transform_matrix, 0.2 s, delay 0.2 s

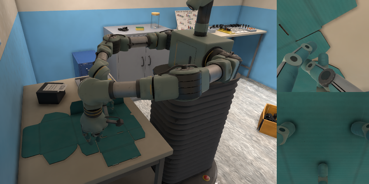R 543 -7 17, -1 0 -100, -87 49 1, 93, tips 0 -55 147, 48 28 147, -47 27 146. L 631 206 74, 0 -14 -99, -1 99 -14, 25, tips 0 -30 133, 13 -12 154, -13 -7 153. Base. Camera 726 757 602, -38 -78 -50, -91 42 3
right matrix: -0.490 -0.872 -0.009 0.543 -0.872 0.490 0.004 -0.007 0.001 0.009 -1.000 0.017; gripper: 0.093; thumb: 0.000 -0.055 0.147; index: 0.048 0.028 0.147; middle: -0.047 0.027 0.146
left matrix: -1.000 -0.008 0.003 0.631 -0.008 0.991 -0.137 0.206 -0.002 -0.137 -0.991 0.074; gripper: 0.025; thumb: 0.000 -0.030 0.133; index: 0.013 -0.012 0.154; middle: -0.013 -0.007 0.153
base: 0.000 0.000 0.000

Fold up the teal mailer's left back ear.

right matrix: -0.494 -0.870 0.000 0.542 -0.870 0.494 0.001 -0.008 -0.001 0.000 -1.000 0.004; thumb: 0.000 -0.054 0.147; index: 0.044 0.028 0.149; middle: -0.053 0.028 0.147
left matrix: -1.000 -0.008 0.002 0.632 -0.008 0.991 -0.137 0.206 -0.001 -0.137 -0.991 0.073; gripper: 0.008; thumb: 0.000 -0.001 0.147; index: 0.016 -0.009 0.109; middle: -0.015 -0.009 0.109
